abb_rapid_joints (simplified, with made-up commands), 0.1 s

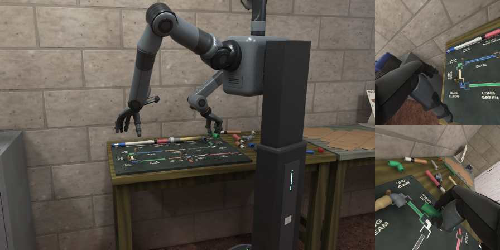R joints 78 24 -106 83 -97 92 -1, 395 -76 83, -1 -1 -100, -19 -98 1, 13, tips 16 30 123, 25 59 124, 6 59 125, -13 42 56. L joints 21 120 -79 121 -31 -12 138, 385 451 180, 0 1 -100, -99 -13 0, 96, tips 17 13 122, 29 -106 123, 6 -107 125, -18 -107 121. Torso joints 782. Base. Camera -881 1126 543, 76 -60 -23, -62 -78 0
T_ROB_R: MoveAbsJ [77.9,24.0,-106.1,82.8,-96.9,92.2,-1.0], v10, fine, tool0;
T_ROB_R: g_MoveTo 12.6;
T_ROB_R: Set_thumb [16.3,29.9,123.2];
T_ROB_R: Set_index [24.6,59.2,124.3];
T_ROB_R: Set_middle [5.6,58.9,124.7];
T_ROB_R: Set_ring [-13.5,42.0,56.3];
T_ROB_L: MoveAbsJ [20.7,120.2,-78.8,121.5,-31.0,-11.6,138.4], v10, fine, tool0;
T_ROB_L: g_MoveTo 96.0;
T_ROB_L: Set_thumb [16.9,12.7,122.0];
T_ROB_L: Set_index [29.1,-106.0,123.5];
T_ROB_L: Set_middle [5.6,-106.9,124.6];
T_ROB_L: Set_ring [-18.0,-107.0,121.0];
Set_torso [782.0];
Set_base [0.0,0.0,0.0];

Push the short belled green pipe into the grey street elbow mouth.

T_ROB_R: MoveAbsJ [76.2,24.7,-104.9,77.9,-94.3,92.4,0.2], v200, fine, tool0;
T_ROB_R: g_MoveTo 0.0;
T_ROB_R: Set_thumb [20.8,60.1,111.3];
T_ROB_R: Set_index [23.6,43.5,117.6];
T_ROB_R: Set_middle [5.6,43.1,117.1];
T_ROB_R: Set_ring [-13.4,42.1,56.3];
T_ROB_L: MoveAbsJ [20.7,120.2,-78.9,121.4,-31.1,-11.6,138.5], v10, fine, tool0;
